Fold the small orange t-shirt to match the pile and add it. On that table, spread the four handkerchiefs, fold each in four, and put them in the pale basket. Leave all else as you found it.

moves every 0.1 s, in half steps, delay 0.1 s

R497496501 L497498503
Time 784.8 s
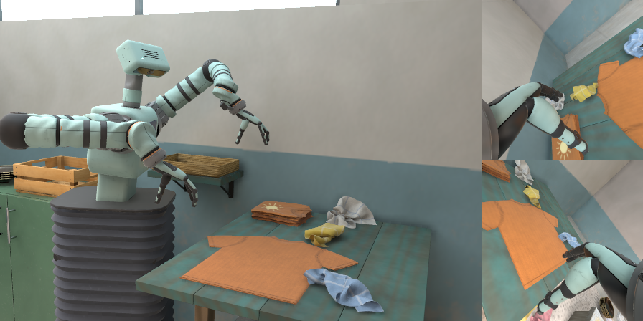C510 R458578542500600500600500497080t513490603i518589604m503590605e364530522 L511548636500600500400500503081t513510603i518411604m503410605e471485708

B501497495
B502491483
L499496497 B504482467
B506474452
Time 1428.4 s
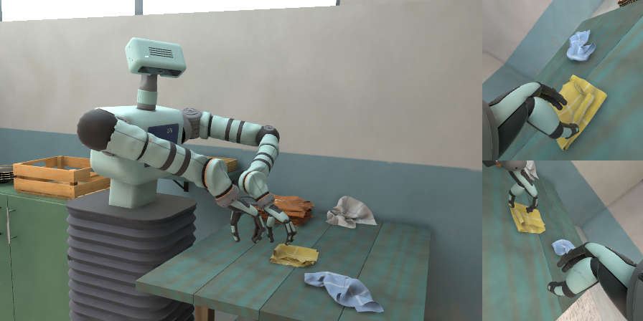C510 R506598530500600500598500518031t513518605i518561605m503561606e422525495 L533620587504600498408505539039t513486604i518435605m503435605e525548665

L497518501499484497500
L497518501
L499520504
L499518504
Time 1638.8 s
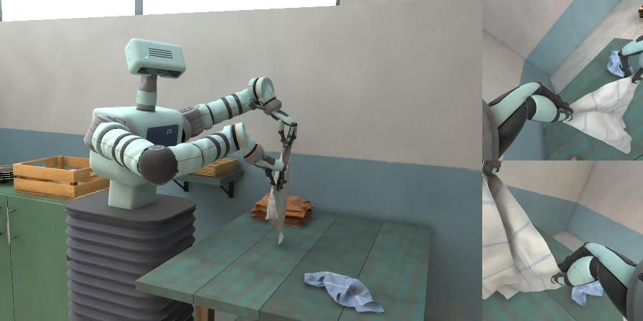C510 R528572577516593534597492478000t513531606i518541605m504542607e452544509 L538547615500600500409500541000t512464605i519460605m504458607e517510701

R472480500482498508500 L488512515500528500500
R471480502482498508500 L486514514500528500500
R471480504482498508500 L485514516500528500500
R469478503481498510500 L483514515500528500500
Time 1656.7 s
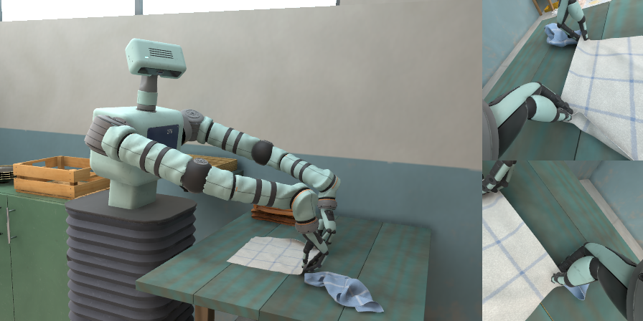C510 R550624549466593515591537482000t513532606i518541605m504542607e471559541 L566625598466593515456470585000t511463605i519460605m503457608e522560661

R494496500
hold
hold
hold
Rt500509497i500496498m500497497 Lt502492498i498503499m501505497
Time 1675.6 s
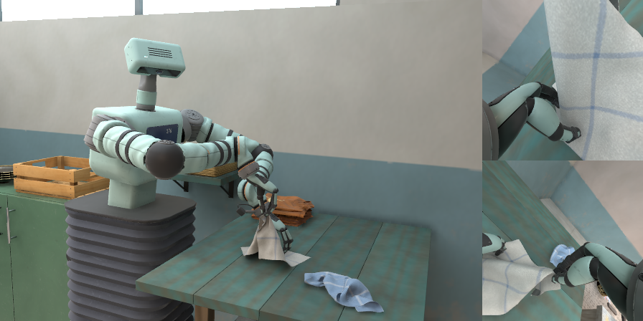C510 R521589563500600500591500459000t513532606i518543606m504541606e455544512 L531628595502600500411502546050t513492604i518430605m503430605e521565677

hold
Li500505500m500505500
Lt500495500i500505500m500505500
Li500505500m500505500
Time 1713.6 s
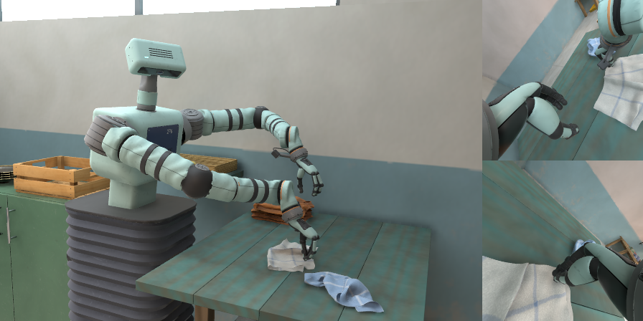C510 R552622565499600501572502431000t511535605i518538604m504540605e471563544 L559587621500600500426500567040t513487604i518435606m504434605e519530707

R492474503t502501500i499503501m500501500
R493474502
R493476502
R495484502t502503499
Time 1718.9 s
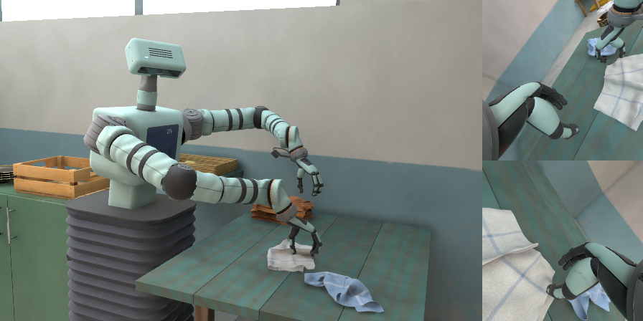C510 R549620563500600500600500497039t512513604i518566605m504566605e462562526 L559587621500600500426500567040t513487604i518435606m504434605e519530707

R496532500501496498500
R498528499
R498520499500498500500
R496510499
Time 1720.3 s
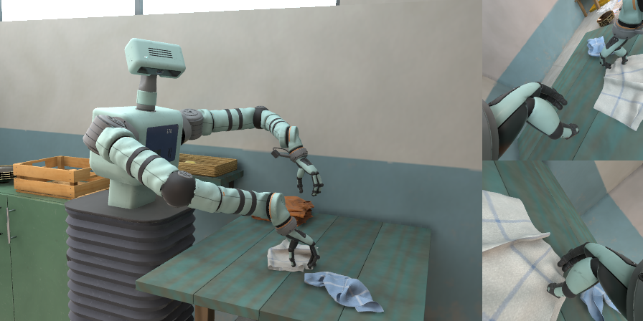C510 R548628563500600500600500500032t512516605i518561605m504560605e462566528 L559587621500600500426500567040t513487604i518435606m504434605e519530706

Rt500505500i500496500m500495500
Rt500505500i500496500m500495500
Rt500506500i500496500m500495500
Rt500506499i500496500m500495500
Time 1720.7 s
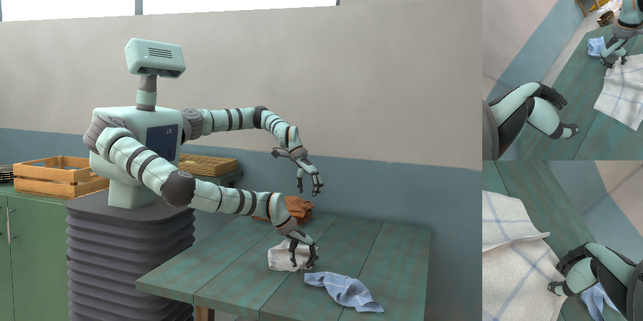C510 R548628563500600500600500500023t512519605i518556605m504554605e462566528 L559587621500600500426500567040t513487604i518435606m504434605e519530706

Rt501506499i500496500m500495500
Rt501506500i500496500m500495500
Ri500496500m500495500
Rt500504500i500496500m500495500
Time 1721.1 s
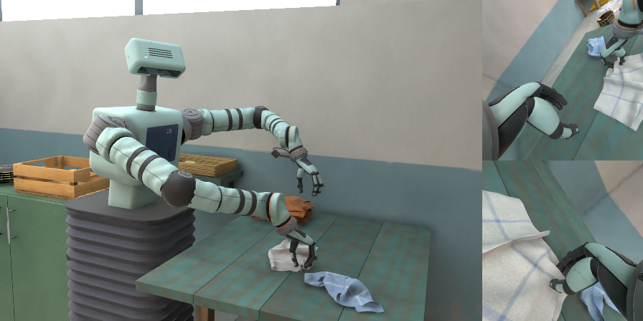C510 R549628563500600500600500500013t512524605i518551605m504548605e462566528 L559587621500600500426500567040t513487604i518435606m504434605e519530706

Rt500506500i500496500m500495500
Rt500506500i500496500m500495500
Rt500507500i500496500m500495500
Rt501504499i500495500m500494499
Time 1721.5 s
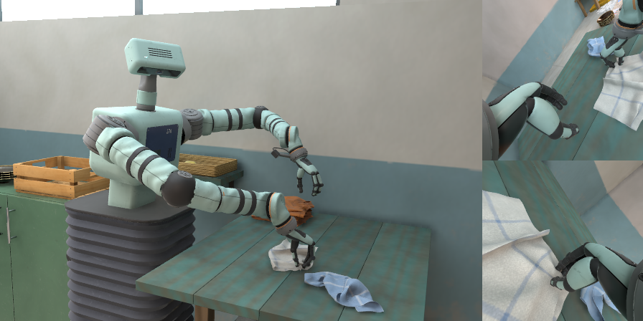C510 R549628563500600500600500500005t512527605i518547605m504544606e462566528 L559587621500600500426500567040t513487604i518435606m504434605e519530706

Rt501502499i500495500m500494499
Ri500494499m500498499
Ri499493498
Rt501508498i499496498m500497498
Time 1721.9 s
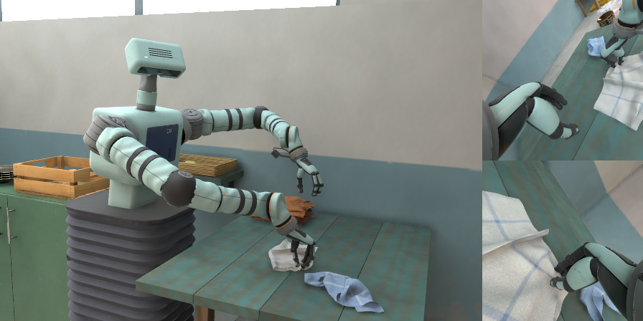C510 R549628563500600500600500500004t512526605i519544606m503541606e462566528 L559587621500600500426500567040t513487604i518435606m504434605e519530706

Rt501512497i499494497m500496498
Rt501513497i499493497m500495498
hold
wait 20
R494492498
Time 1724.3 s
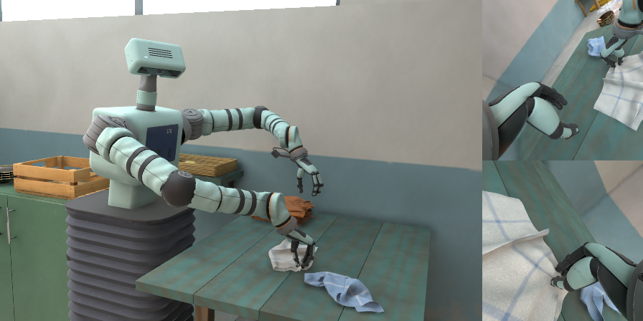C510 R549628563500600500600500500002t512527605i518543605m503540606e462566528 L559587621500600500426500567040t513487604i518435606m504434605e519530706

R494480500
R493474502
R493472502i499494498
R493470502
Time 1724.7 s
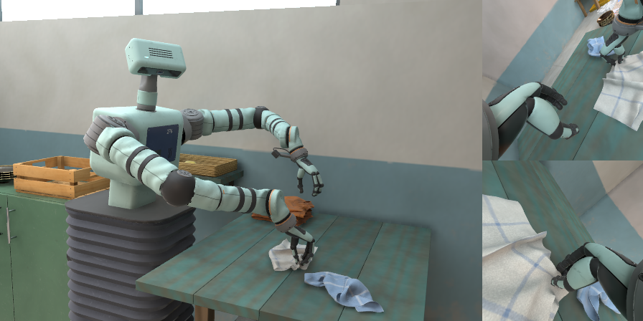C510 R548624563500600500600500500001t512528605i518542605m503540606e461564526 L559587621500600500426500567040t513487604i518435606m504434605e519530707

R493472502
R493472502
R492472503
R493474502
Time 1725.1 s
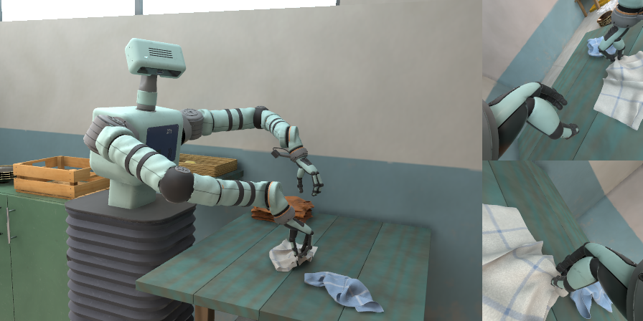C510 R547618563500600500600500500001t511528605i518542605m503540605e461561524 L559587621500600500426500567040t513487604i518435606m504434605e519530707

R495474502
R496482500
hold
hold
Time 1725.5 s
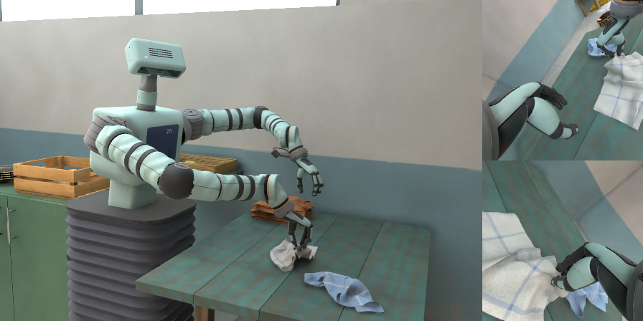C510 R546615564500600500600500500001t511528605i518542605m503540605e461559523 L559587621500600500426500567040t513487604i518435606m504434605e519530707

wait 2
R497484503e504488500
R494470504
R492456503
R492444505500498500500
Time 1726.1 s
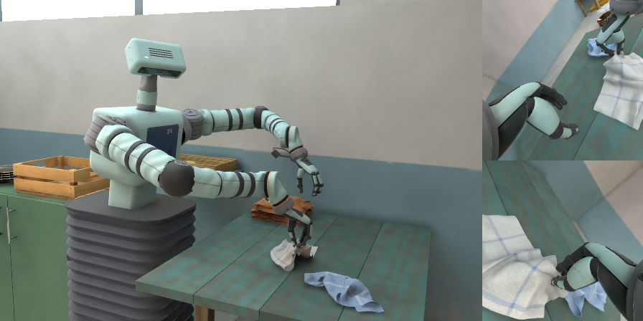C510 R546611564500600500600500500001t511528605i518542605m503540605e461556522 L559587621500600500426500567040t513487604i518435606m504434605e519530707

R489440506
R489440506500498500500
R489440506
R487440506500498500500
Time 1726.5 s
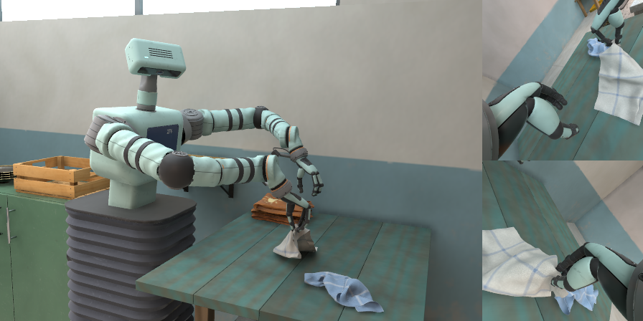C510 R544598566501600499600499501001t511528605i518542605m503540605e461549519 L559587621500600500426500567040t513487604i518435606m504434605e519530707

R487440506
R488442504502498501500
R486440503502496501500
R485440505499494502500
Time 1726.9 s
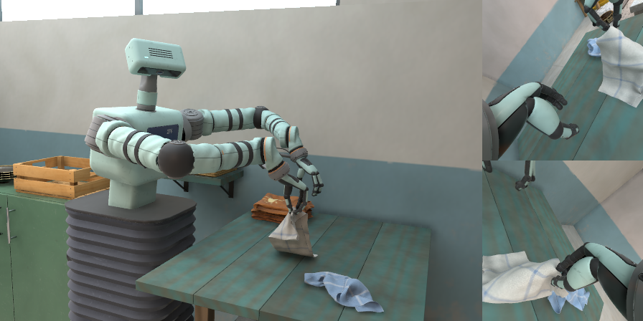C510 R542585567501600500600499503001t511528605i518542605m503540605e461542517 L559587621500600500426500567040t513487604i518435606m504434605e519530707

R485440505499494502500
R483442504500494500500
R481442504500494500500
R481442504500496500500
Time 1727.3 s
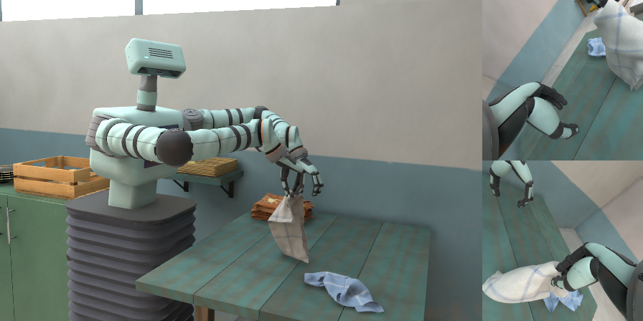C510 R539573568500600500600500508001t511528605i518542605m503540605e460535516 L559587621500600500426500567040t513487604i518435606m504434605e519530707

R481442504500494500500
R482442502500494500500
R480442503500494500500
R480442503
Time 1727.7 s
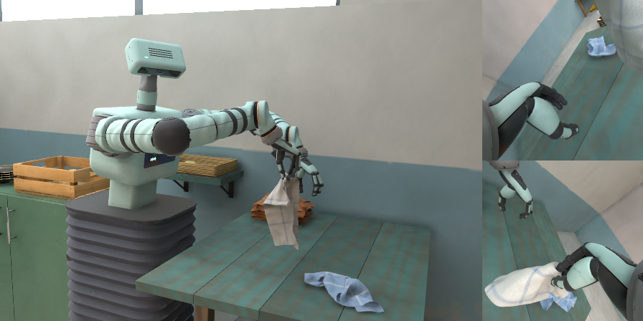C510 R535560569501600499599500512001t511528605i518542605m503540605e458528515 L559587621500600500426500567040t513487604i518435606m504434605e519530707

R480442501502496501500
R478442502502494501500
R477442499499494502500
R478444500500494500500
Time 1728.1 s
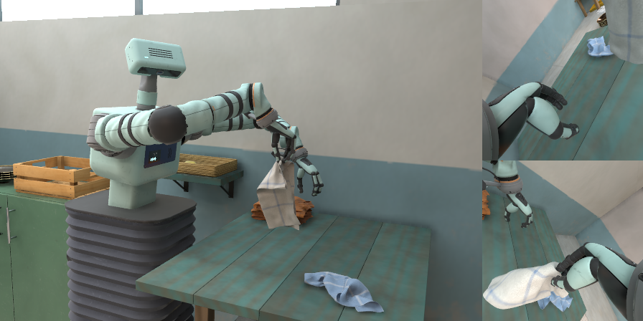C510 R531548569500600500599500516001t511528605i518542605m503540605e456520514 L559587621500600500426500567040t513487604i518435606m504434605e519530707

R482454502500496500500
R485468501
R491482501500498500500
hold
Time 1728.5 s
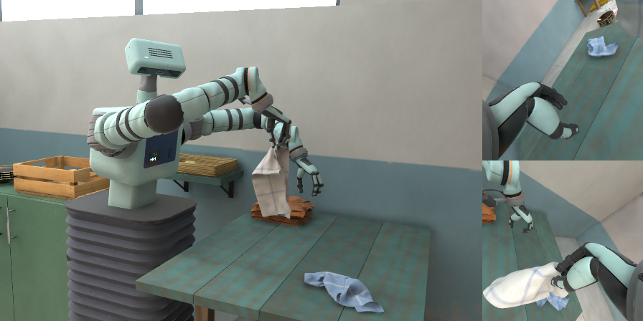C510 R527539569500600500598500518001t511528605i518542605m503540605e454516514 L559587621500600500426500567040t513487604i518435606m504434605e519530707

hold
hold
R496496499
hold
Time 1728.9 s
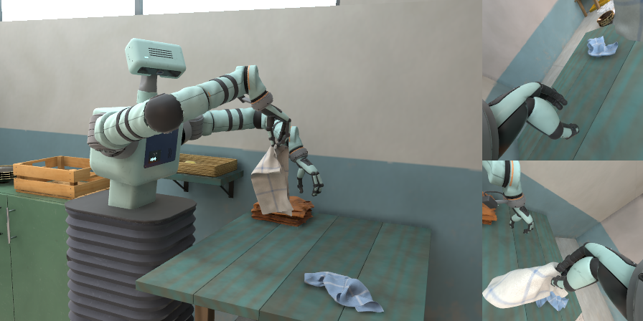C510 R528539569500600500598500519001t511528605i518542605m503540605e454516514 L559587621500600500426500567040t513487604i518435606m504434605e519530707

hold
hold
hold
hold
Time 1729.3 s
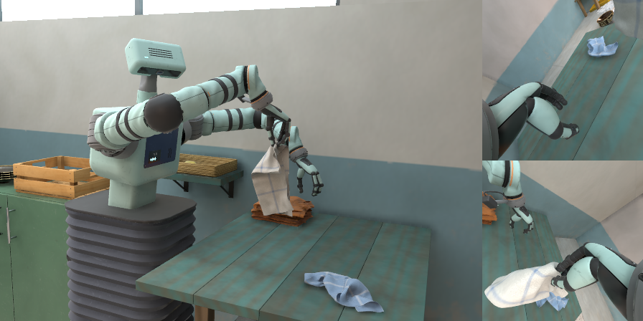C510 R527539569500600500598500519001t511528605i518542605m503540605e454516514 L559587621500600500426500567040t513487604i518435606m504434605e519530707

hold
hold
hold
hold
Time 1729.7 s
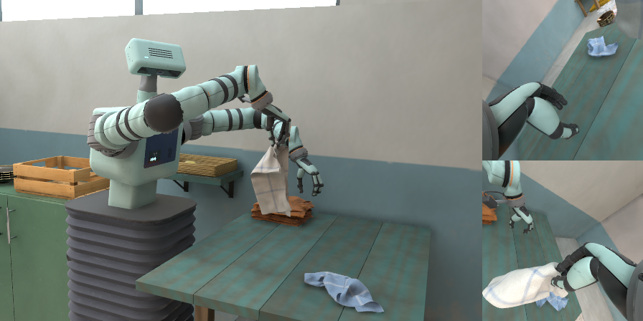C510 R527539569500600500598500519001t511528605i518542605m503540605e454516514 L559587621500600500426500567040t513487604i518435606m504434605e519530707

hold
hold
hold
hold
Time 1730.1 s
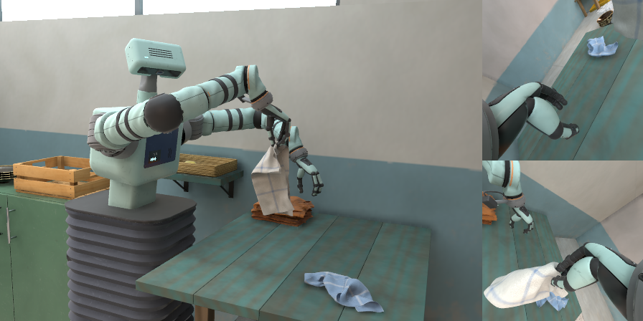C510 R527539569500600500598500519001t511528605i518542605m503540605e454516514 L559587621500600500426500567040t513487604i518435606m504434605e519530707

hold
hold
hold
hold
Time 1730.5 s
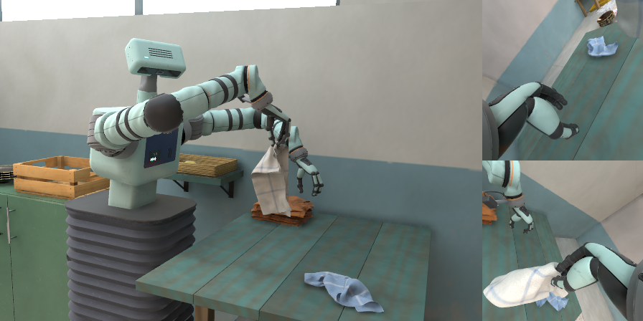C510 R527539569500600500598500519001t511528605i518542605m503540605e454516514 L559587621500600500426500567040t513487604i518435606m504434605e519530707

hold
hold
hold
hold
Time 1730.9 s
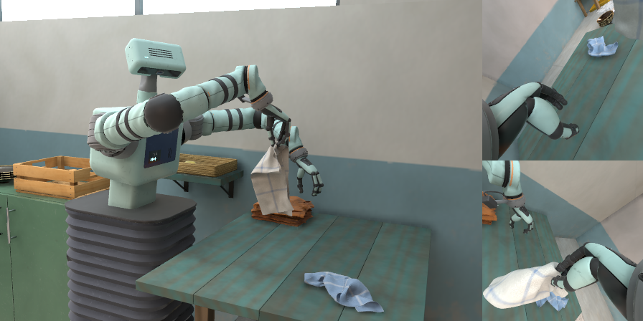C510 R527539569500600500598500519001t511528605i518542605m503540605e454516514 L559587621500600500426500567040t513487604i518435606m504434605e519530707

hold
hold
hold
hold
R502510511
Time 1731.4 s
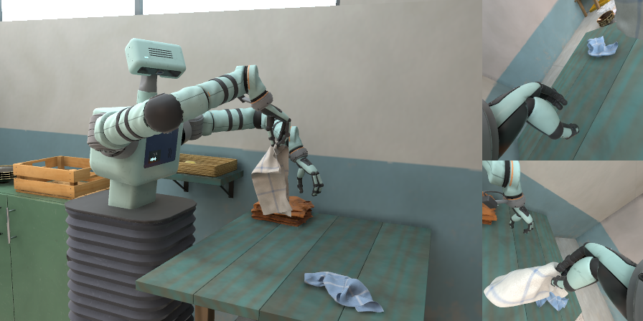C510 R527539569500600500598500519001t511528605i518542605m503540605e454516514 L559587621500600500426500567040t513487604i518435606m504434605e519530707

R508524524
R514536536
R517546543
R517548545
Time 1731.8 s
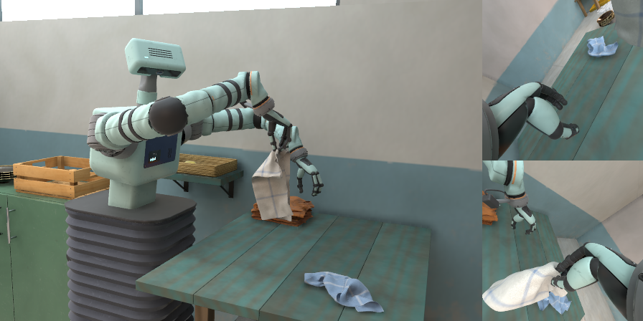C510 R530546575500600500598500519001t511528605i518542605m503540605e459520518 L559587621500600500426500567040t513487604i518435606m504434605e519530707

R514548540
R512548535
R510548530
R508544523
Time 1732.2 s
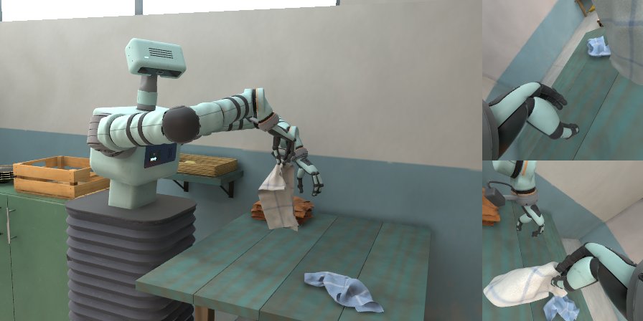C510 R534558584500600500598500519001t511528605i518542605m503540605e465526523 L559587621500600500426500567040t513487604i518435606m504434605e519530707

R504544517
R501544509
R497542501501500498500
R493540495501500496500
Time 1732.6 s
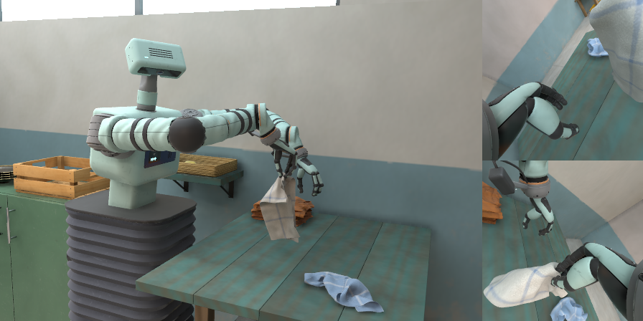C510 R536568587500600500598500519001t511528605i518542605m503540605e466532524 L559587621500600500426500567040t513487604i518435606m504434605e519530707

R490542492501500496500
R487540489500500496500
R484538485500500496500
R482538485501500496500
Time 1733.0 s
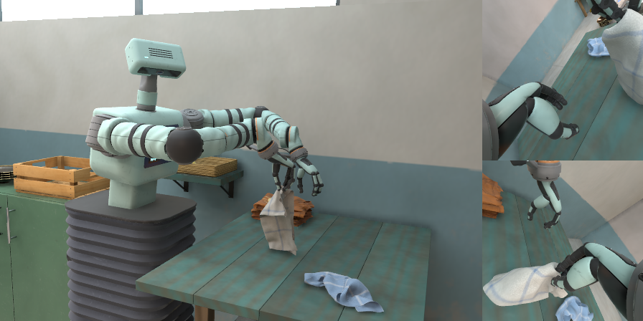C510 R534578585503600500598497519001t511528605i518542605m503540605e464539521 L559587621500600500426500567040t513487604i518435606m504434605e519530707

R481538484501500496500
R481538482501500496500
R482538485501500496500
R484536487
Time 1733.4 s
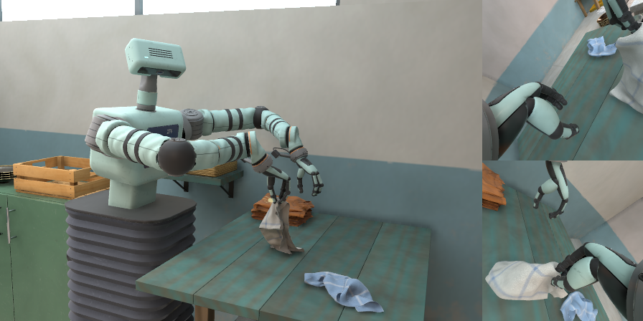C510 R531587582506600501598494519001t511528605i518542605m503540605e460546517 L559587621500600500426500567040t513487604i518435606m504434605e519530707

R485536488500500496500
R488536491
R490534494501500498500
R489534496501500496500
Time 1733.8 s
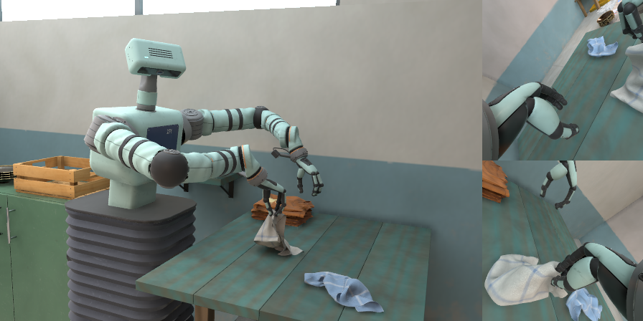C510 R528596580508600501598492519001t511528605i518542605m503540605e456552515 L559587621500600500426500567040t513487604i518435606m504434605e519530707

R491534496
R492532499501500498500
R492532499501500498500
R493532497500500496500
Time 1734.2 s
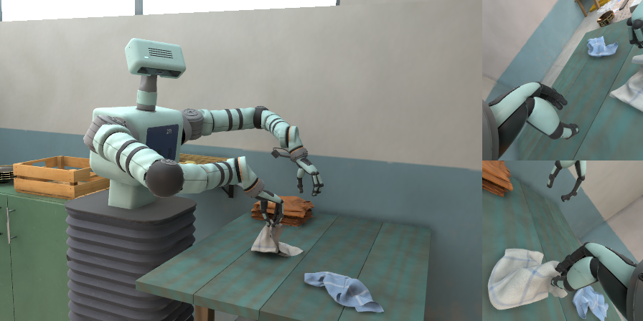C510 R527604579510599502598490519001t511528605i518542605m503540605e454558514 L559587621500600500426500567040t513487604i518435606m504434605e519530707

R493532497
R492532499501500496500
R494528500e493518502
R494522498e497510503
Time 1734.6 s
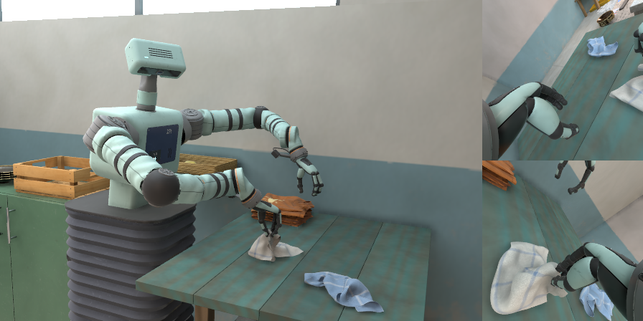C510 R526612579513599502597487519001t511528605i518542605m503540605e452563515 L559587621500600500426500567040t513487604i518435606m504434605e519530707

R496516499501500498500
hold
R497500501
hold
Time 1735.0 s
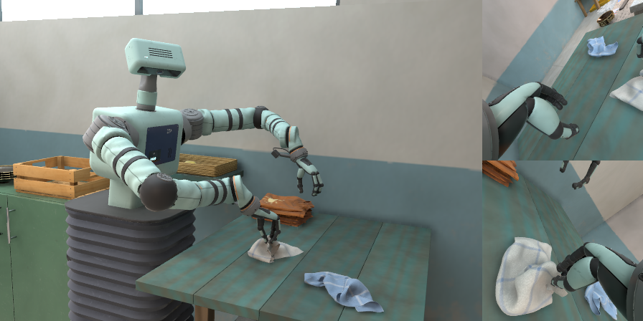C510 R526615579514599503597486519001t511528605i518542605m503540605e451565515 L559587621500600500426500567040t513487604i518435606m504434605e519530706

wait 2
Rt502507498i500500499m501502500
Rt501497499i500511501m500513501
Rt501491499i500516500m500519500
Rt500488500i500517500m500515499
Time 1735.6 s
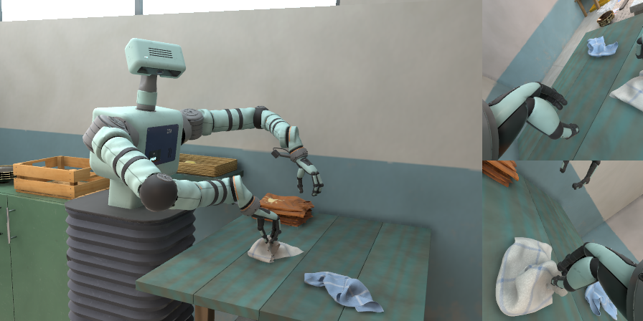C510 R526615579514599503597486519007t512528604i518548606m503547606e451565515 L559587621500600500426500567040t513487604i518435606m504434605e519530706

Rt500492500i500510499m501510499
Ri500504500
hold
Rm500501500
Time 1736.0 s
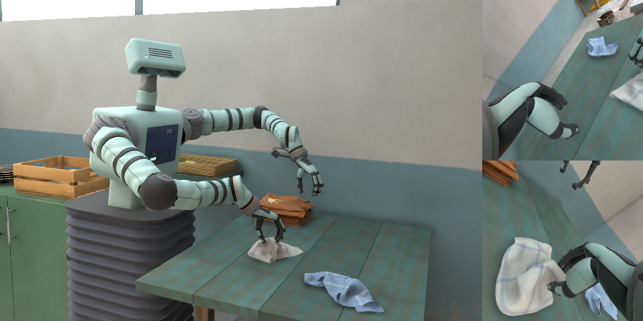C510 R526615579514599503597486519030t512518604i518561605m504560605e451565515 L559587621500600500426500567040t513487604i518435606m504434605e519530706

hold
hold
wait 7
R496488500499500502500
R494480500499500504500
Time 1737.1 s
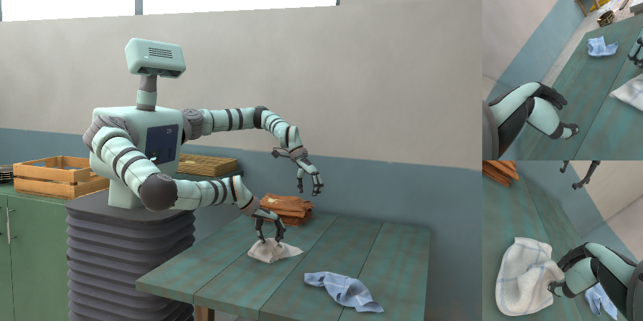C510 R525615579513599503597486519031t512518604i518561606m504561605e451564515 L559587621500600500426500567040t513487604i518435606m504434605e519530706

R490472498498500506500
R487464495499500508500
R489462489498500510500
R491464486498502510500
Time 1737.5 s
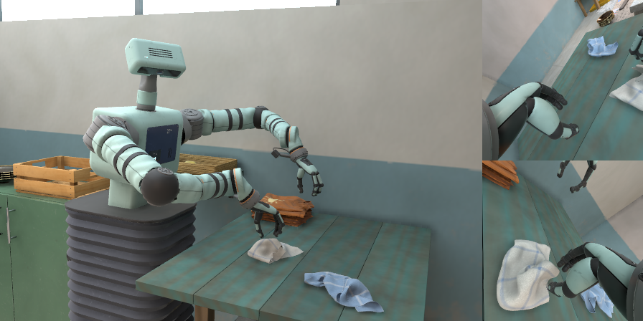C510 R523609578508600502598491519031t512518604i518561606m504561605e452558513 L559587621500600500426500567040t513487604i518435606m504434605e519530706

R488466480500504506500
R486466475499504504500
R483468466499506504500
R481468456499506504500
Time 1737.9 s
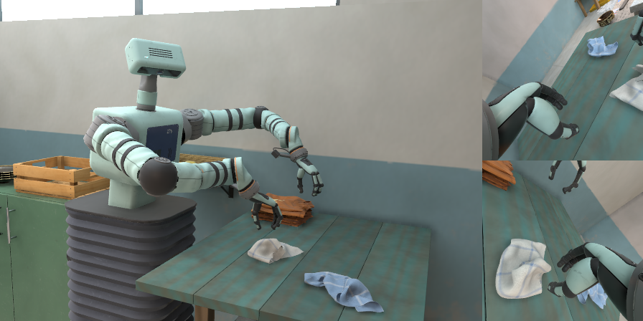C510 R521602573504600500599496516031t512518604i518561606m504561605e450552509 L559587621500600500426500567040t513487604i518435606m504434605e519530706

R479468449500506504500
R478470446500506504500
R482478452499506504500
R487484463
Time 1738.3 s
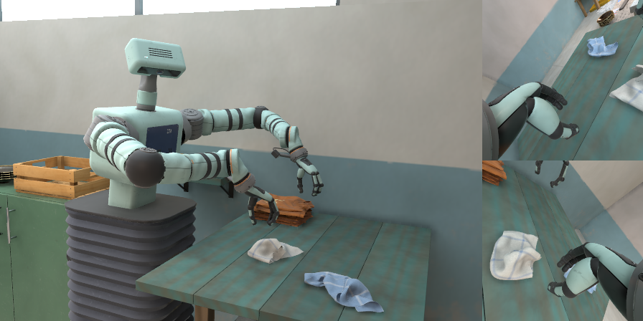C510 R517596562501600500599499511031t512518604i518561606m504561605e442546503 L559587621500600500426500567040t513487604i518435606m504434605e519530707

R493490480
hold
R497498501
hold
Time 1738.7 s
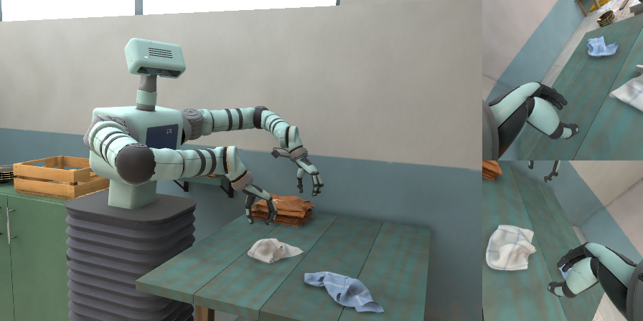C510 R516594558500600500599500510031t512518604i518561606m504561605e440545502 L559587621500600500426500567040t513487604i518435606m504434605e519530706

R499498504t500503500i500497500m500498500
R504500512500498500500m500499500
R511504526500496500500t501507499i500495499m500498500
R519508540500492500500t500501500i500498500m499500500
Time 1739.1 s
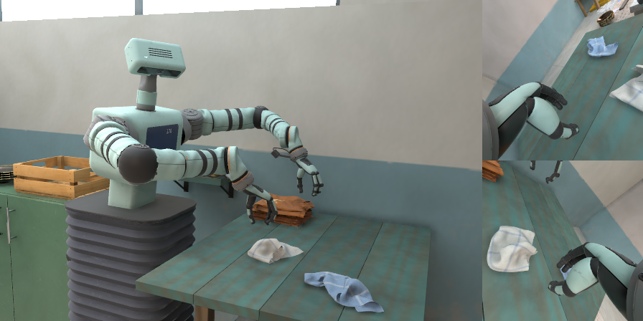C510 R517595561500600500599500512025t513521604i518557605m504560605e443546503 L559587620500600500426500567040t513487604i518435606m504434605e519530706

R526512549500488500500t500504500i500497500m500498500
R526514549500488500500t500498500i500502500
R523516545500488500500t500498500i500502500
R522518543501488498500e531514529
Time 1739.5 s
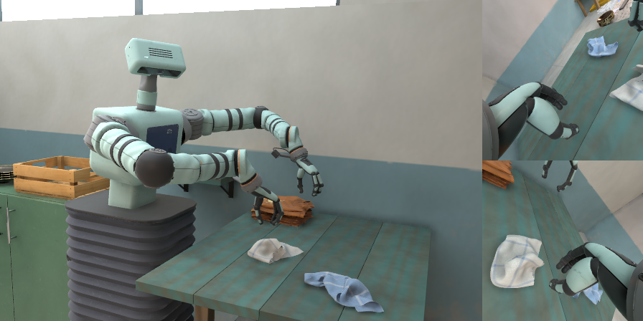C510 R523599571499600499598501521023t513522604i518557605m504558605e452550510 L559587621500600500426500567040t513487604i518435606m504434605e519530706

R519518540501490498500
R517516533501490498500
R517518528501488498500
R514522525500490500500
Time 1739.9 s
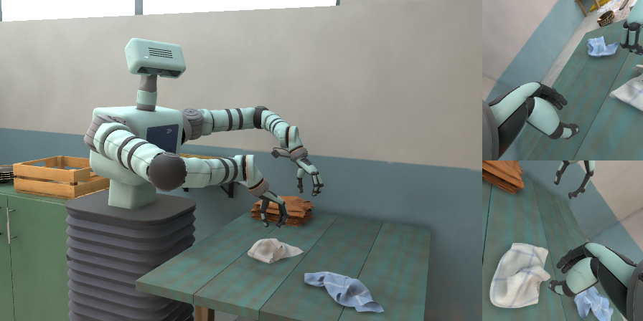C510 R528604579500600500596500529025t513520604i518558605m504558605e457553516 L559587621500600500426500567040t513487604i518435606m504434605e519530706

R513522522500494500500
R512522520501494498500
R509524516501494498500
R505524510501496498500
